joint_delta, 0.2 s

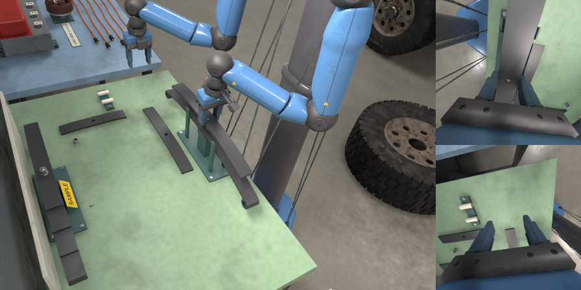R joints 36 -2 112 0 -110 -126, 351 -410 992, 0 0 -100, -100 0 0, 62. L joints -45 -12 124 5 -107 -43, 268 -1 1008, 0 -12 -99, 100 1 0, 44. Torso joints 845. Base. Camera 742 734 1775, -41 -57 -71, -87 49 10

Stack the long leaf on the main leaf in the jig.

R501499501500500500500 L500497498500505499490 B500500500
